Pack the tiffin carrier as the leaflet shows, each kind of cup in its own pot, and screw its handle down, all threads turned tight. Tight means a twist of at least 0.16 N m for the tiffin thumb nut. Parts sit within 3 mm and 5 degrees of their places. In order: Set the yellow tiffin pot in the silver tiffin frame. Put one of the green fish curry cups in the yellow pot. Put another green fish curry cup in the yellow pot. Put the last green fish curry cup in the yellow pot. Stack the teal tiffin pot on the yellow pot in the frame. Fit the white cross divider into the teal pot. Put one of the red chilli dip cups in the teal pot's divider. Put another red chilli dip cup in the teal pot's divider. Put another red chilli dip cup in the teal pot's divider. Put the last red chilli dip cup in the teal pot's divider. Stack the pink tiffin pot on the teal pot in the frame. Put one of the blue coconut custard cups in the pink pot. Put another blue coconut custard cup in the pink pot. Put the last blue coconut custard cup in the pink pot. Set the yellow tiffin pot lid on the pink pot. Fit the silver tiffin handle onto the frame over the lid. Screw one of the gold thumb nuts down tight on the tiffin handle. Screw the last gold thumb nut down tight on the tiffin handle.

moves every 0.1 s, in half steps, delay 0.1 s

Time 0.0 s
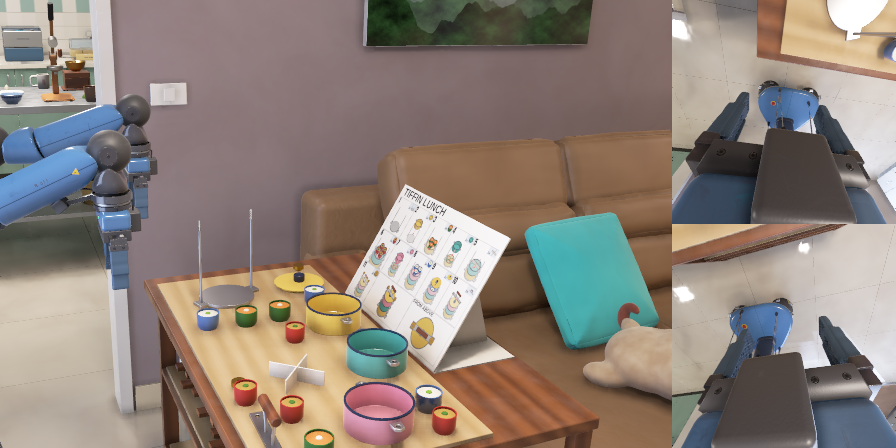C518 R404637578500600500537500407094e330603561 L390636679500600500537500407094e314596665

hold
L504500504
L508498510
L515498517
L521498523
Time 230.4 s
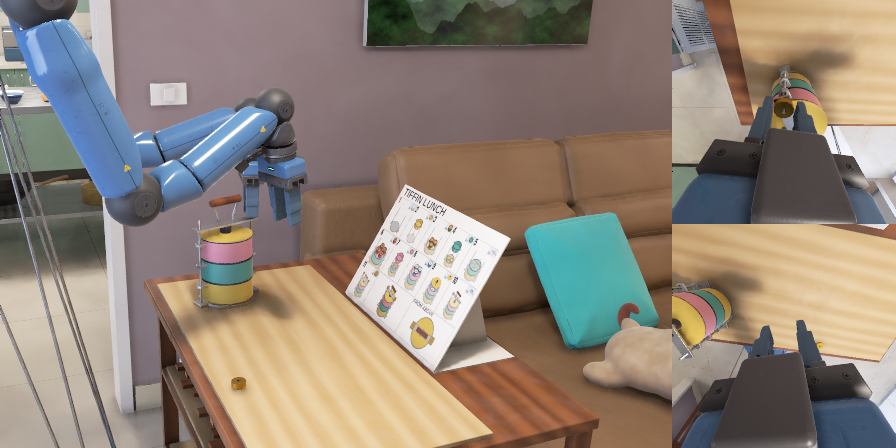C518 R480621619511599509568499426036e416596570 L455636680499600500522500402032e381595658

hold
R496508488500502500504 L500496500
R491522474498504502500 L500492500
R483540456498506504500 L500484500
R477554440498506504500 L500480500
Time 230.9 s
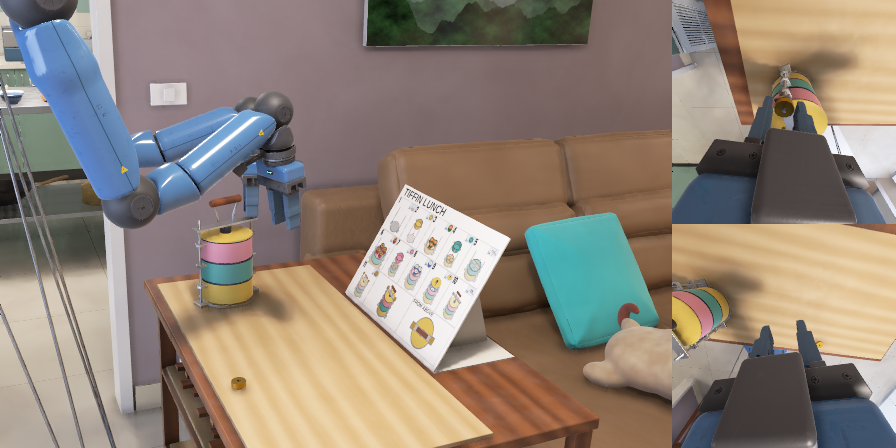C518 R478624616510599508566499425040e413598566 L455635680499600500522500402032e381595658

R474562429498508504500 L494478508
R472566425496508504500 L488482520
R472568425496508504500 L475490545
R474568425496508504500 L463500567
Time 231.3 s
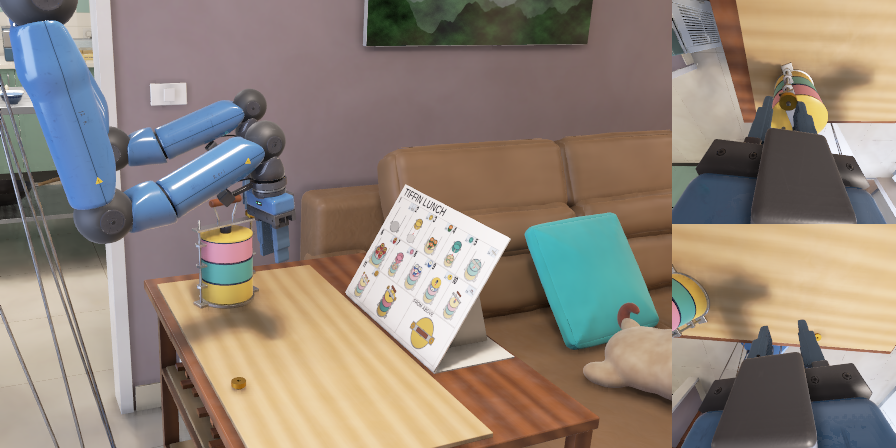C518 R473638600507600506562500421040e401601556 L454631684500600500521500402032e380595660

R472568425496510504500 L458506579
R472568425496510504500 L454512585
R472568425496508504500 L456522579
R472566425496508504500 L461530567
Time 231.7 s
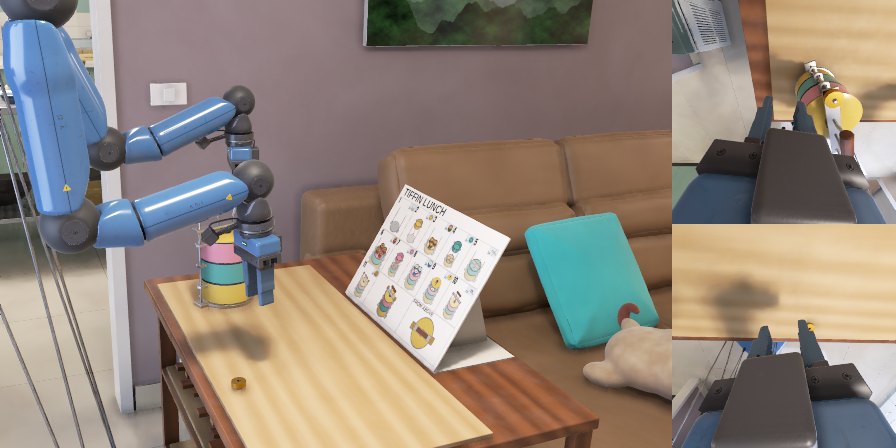C518 R467653584504600503556500417040e391602549 L444633701500600500522500402032e376596665

R475564429496508504500 L473528549
R477558434496508504500 L485522528
R483544450498506502500 L494510512
R489526468498504502500 L498502504
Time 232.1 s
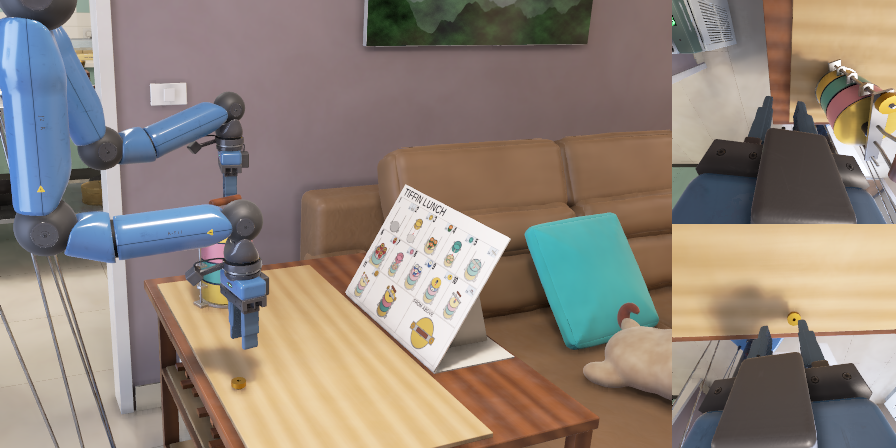C518 R461667569500600501551500414040e384602547 L439639710500600500522500402032e374596666

R494512486
R498504496 L500500500
hold
hold
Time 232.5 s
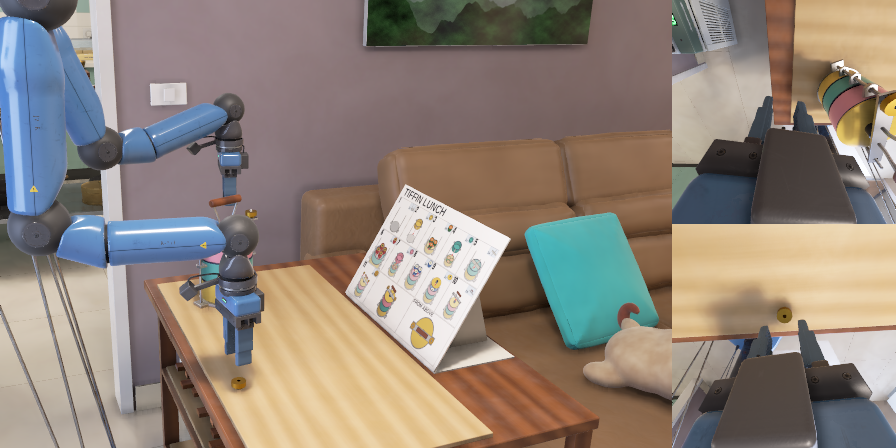C518 R460669566500600500550500414040e383602547 L439639710499600500522500402032e374596666

hold
R500508500
R500520498
R502536498
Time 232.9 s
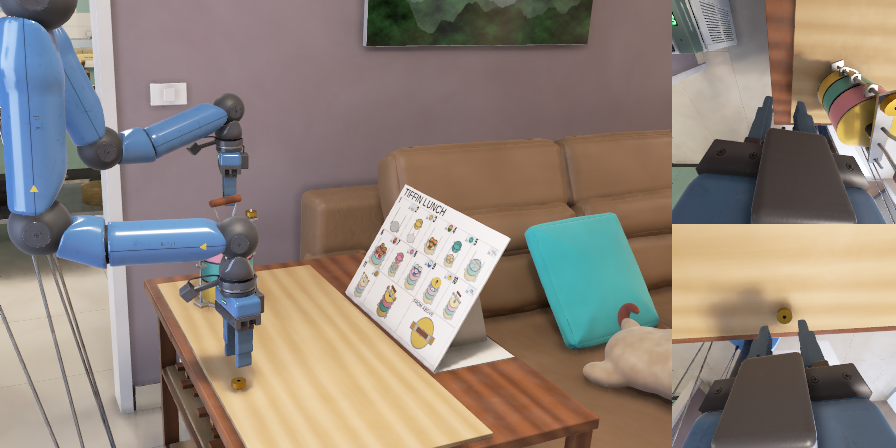C518 R460672566500600500550500414040e384602547 L439639710499600500522500402032e374596666

R502546500
R500544500
R498536500
R498526500
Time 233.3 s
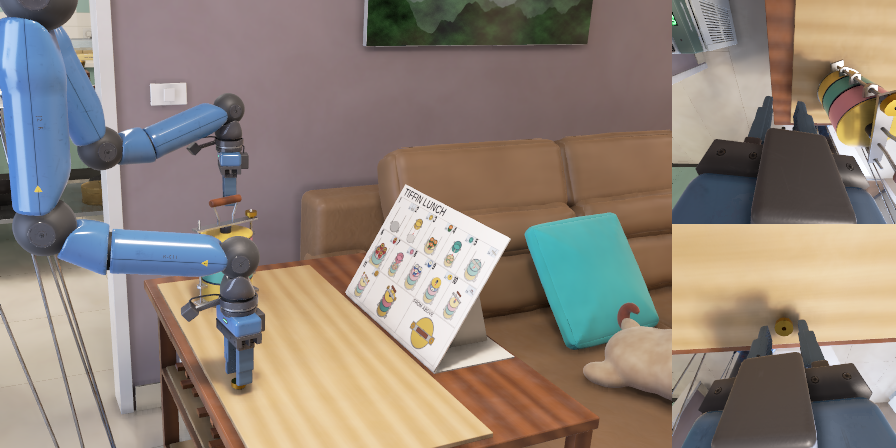C518 R461681566500600500550500414040e386602548 L439639710499600500522500402032e374596666

R500514500
R500506500
hold
hold
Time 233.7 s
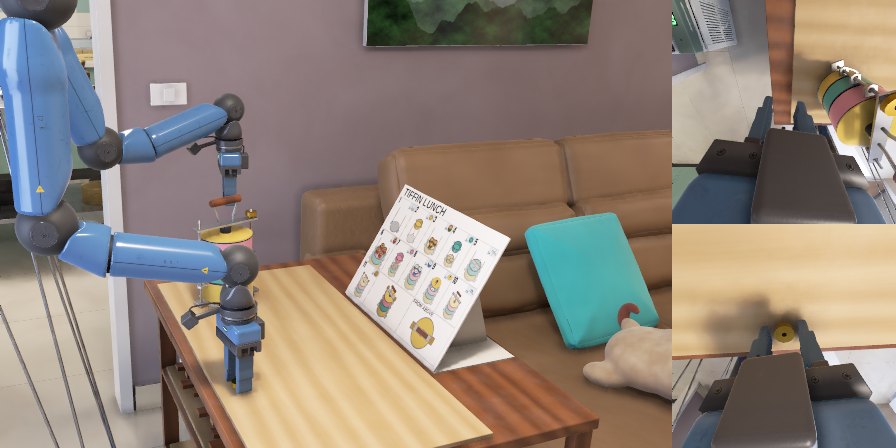C518 R461683566500600500550500414040e386602548 L439639710499600500522500402032e374596666

R500498500500502500478
hold
hold
hold
hold
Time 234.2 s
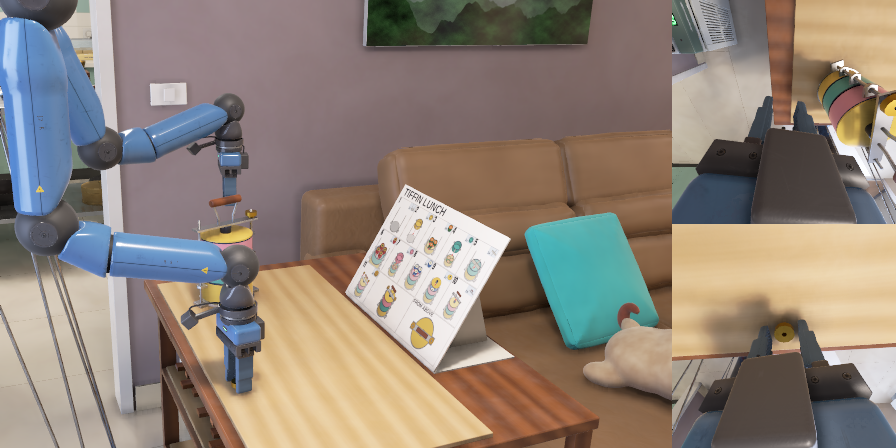C518 R461683566500600500549500413032e386602548 L439639710499600500522500402032e374596666

hold
hold
hold
R500488500
R500472500
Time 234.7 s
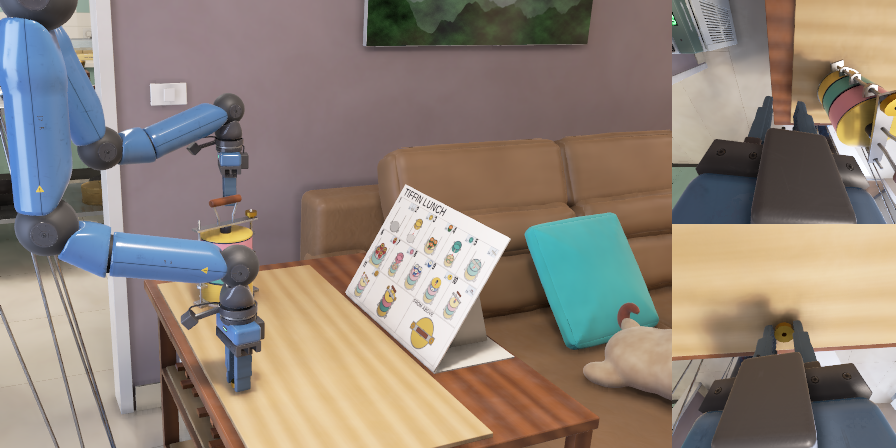C518 R460683566500600500549500413027e386602548 L439639710499600500522500402032e374596666

R498450504500498500500
R494434512500496500500
R485434532502490498500
R475440555504484498500
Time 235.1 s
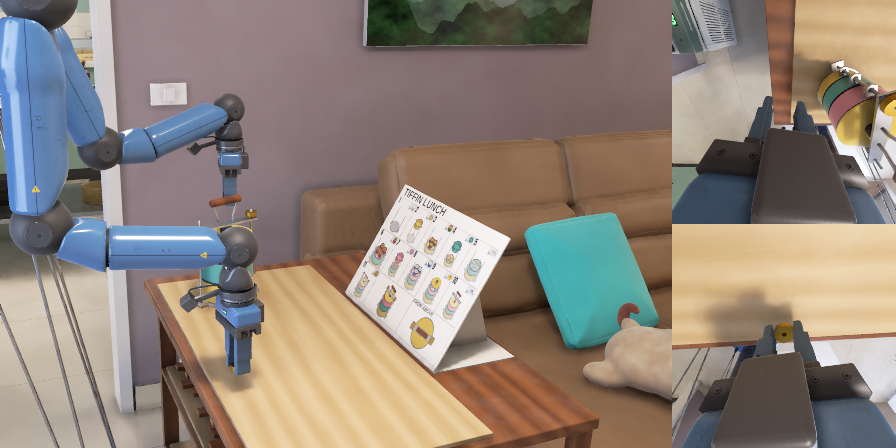C518 R460671568500600500551500414027e382602547 L439639710499600500522500402032e374596666

R466448573504478500500
R462454585506476500500
R462456589506474498500
R462454591506474498500
